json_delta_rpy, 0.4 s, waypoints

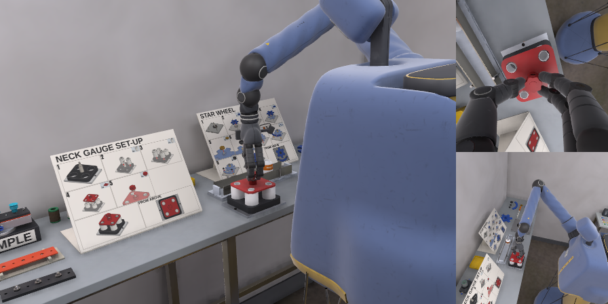R 581 -70 118, 0 0 -100, -91 42 0, 22, tips 0 -23 175, 15 22 177, -15 22 178. Base. Camera -525 840 629, 77 -57 -29, -61 -79 -6

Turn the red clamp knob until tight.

{"arm": {"position": {"x": -2.1, "y": -1.7, "z": 1.7}, "rotation": {"roll": 0.1, "pitch": 0.2, "yaw": -44.1}, "grip": 0.05, "thumb": {"thumb_x": 0.0, "thumb_y": 22.9, "thumb_z": -9.9}, "index": {"index_x": 0.0, "index_y": -18.8, "index_z": -7.0}, "middle": {"middle_x": 0.0, "middle_y": -18.6, "middle_z": -7.0}}, "base": {"forward": 0.1, "left": 0.2, "turn_left": 0.0}}
